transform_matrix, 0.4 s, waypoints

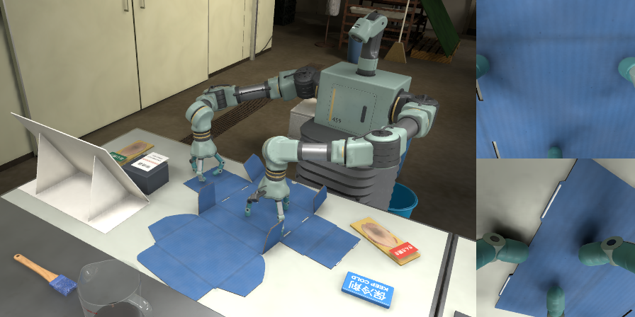R 479 -346 5, 1 14 -99, 7 99 14, 49, tips 0 -35 133, 27 16 133, -27 16 132. L 532 -29 16, 0 -1 -100, 43 -90 1, 132, tips 0 73 147, 66 -37 146, -64 -38 146. Base. Camera 1426 500 803, -70 -52 -49, -61 79 4
right matrix: -0.998 0.069 0.014 0.479 0.070 0.987 0.142 -0.346 -0.004 0.143 -0.990 0.005; gripper: 0.049; thumb: 0.000 -0.035 0.133; index: 0.027 0.016 0.133; middle: -0.027 0.016 0.132
left matrix: 0.903 0.429 0.001 0.532 0.429 -0.903 -0.008 -0.029 -0.003 0.008 -1.000 0.016; gripper: 0.132; thumb: 0.000 0.073 0.147; index: 0.066 -0.037 0.146; middle: -0.064 -0.038 0.146
base: 0.000 0.000 0.000

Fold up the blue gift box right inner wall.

right matrix: -0.998 0.058 0.027 0.480 0.064 0.900 0.432 -0.340 0.001 0.433 -0.901 0.032; gripper: 0.035; thumb: 0.000 -0.029 0.133
left matrix: 0.899 0.439 -0.001 0.529 0.439 -0.899 -0.008 -0.028 -0.004 0.007 -1.000 -0.001; gripper: 0.117; thumb: 0.000 0.070 0.148; index: 0.060 -0.035 0.148; middle: -0.060 -0.035 0.148
